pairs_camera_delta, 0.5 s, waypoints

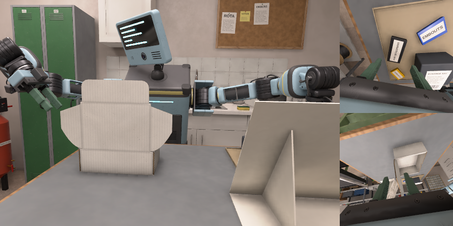R -363 -23 676, 63 77 7, 7 -14 99, 41. L 473 89 735, 4 94 34, -92 -9 37, 79. Base. Camera 300, 2 -99 -15

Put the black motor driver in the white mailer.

R: position x=+0 y=+0 z=+0 | L: position x=+4 y=+43 z=+4 rotation rx=-0.1 ry=+0.4 rz=-0.2 | base forward=+0 left=+0 turn_left=+0.0
